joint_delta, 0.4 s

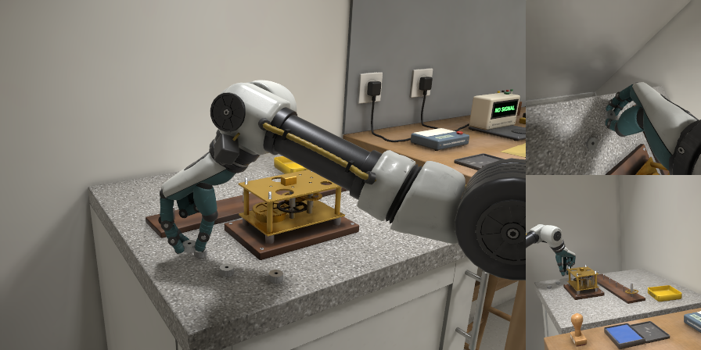R joints 26 -3 83 6 -73 -14, 581 -180 915, 0 0 -100, 97 26 0, 11, tips 14 34 125, 24 60 126, 6 59 125, -10 43 56, -22 42 51. Torso joints 440. Base. Camera 198 306 1227, 45 -83 -32, -88 -48 0

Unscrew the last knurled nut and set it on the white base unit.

R491501458503550493499t500499500i500501500m500501500r500500500l501499500 B500500500
